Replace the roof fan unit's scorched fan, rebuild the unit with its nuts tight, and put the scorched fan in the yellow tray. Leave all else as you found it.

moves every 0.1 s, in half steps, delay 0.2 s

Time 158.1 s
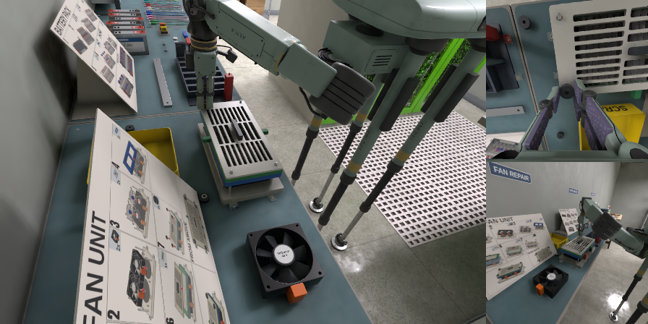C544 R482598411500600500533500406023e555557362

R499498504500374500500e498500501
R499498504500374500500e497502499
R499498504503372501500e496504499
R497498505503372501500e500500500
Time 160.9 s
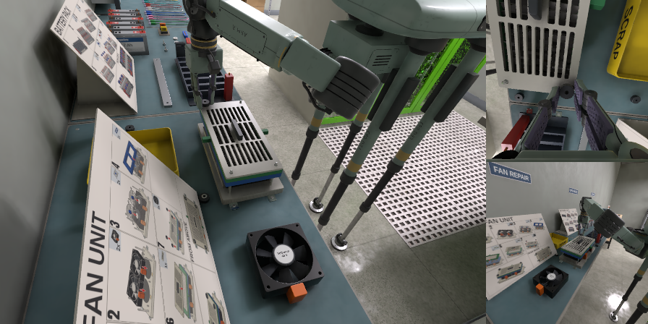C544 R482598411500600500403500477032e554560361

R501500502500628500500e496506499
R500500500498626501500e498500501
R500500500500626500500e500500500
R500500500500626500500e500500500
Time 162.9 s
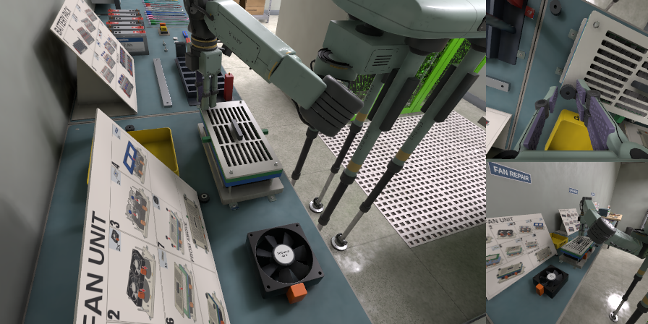C544 R482598411500600500546500411032e552564360

R500500500500618500500e493512498
R500500500500576500500
Re505488503
R500500500
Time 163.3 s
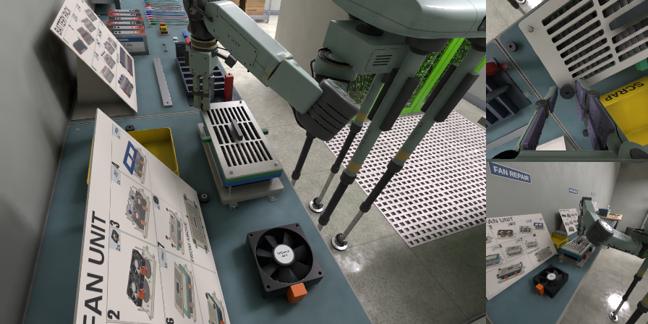C544 R482598411500600500464500407032e551566359

R500502500500500500500
hold
R500500500500492500486
R500498500500450500500
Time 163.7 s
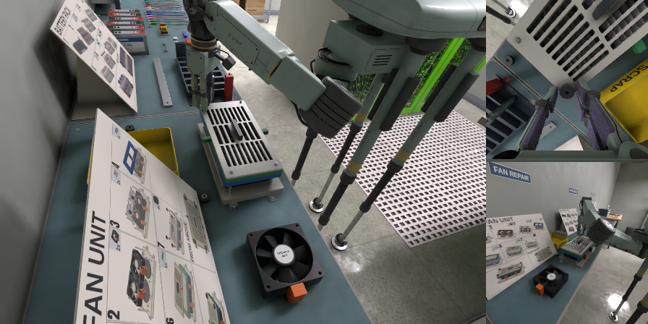C544 R482598411500600501459500409032e551565359

R500498500500404500500
R500500500500380500500e529442518
R501500502500376500500e521456514
R501500502500376500500e511476509
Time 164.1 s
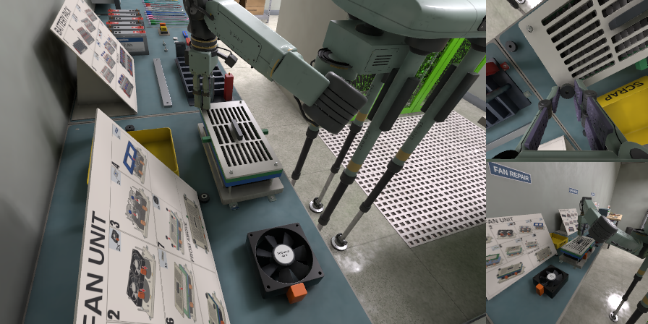C544 R482598411500600500503500400024e555558361

R501500502502376499500e501496502
R501500502502374499500e496504499
R499500503502374499500e496504499
R499500504500374500500e499498503
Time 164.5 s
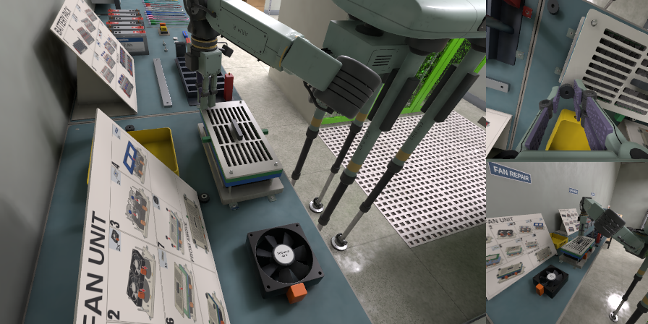C544 R482598410500600500579500439023e556556362

R499500504500372500500e496504499
R497500505502372499500e496504499
R497500503503374501500e500500500
R497500503501376502500e497504499
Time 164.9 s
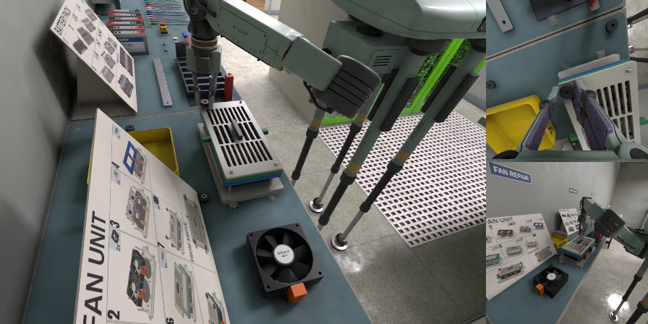C544 R483598410500600499597500523023e556556362

R495500504501374502500e495506497
R495500504501374502500e501496502
R495500504501374502500e501496502
R494500502501374502500e500500500
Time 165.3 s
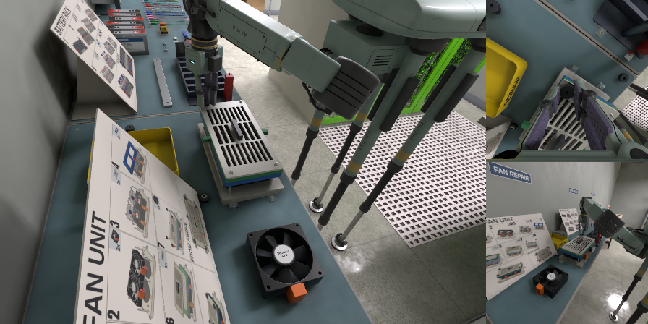C544 R483598411501600500543500590023e556555362

R494500502501372502500e501498502
R494500502499374503500e498500501
R494500502499374503500e497504499
R494500500499374503500e500500500
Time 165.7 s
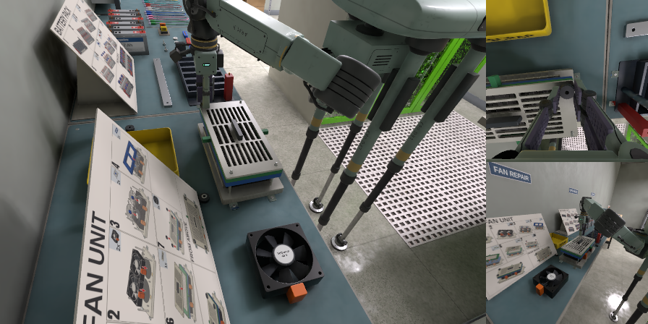C544 R483598411501600500457500590023e556555363

R496500499500374500500e500500500
R496500499500372500500e497504499
R496500499500374500500e503492503
R497500499498374501500e506488504
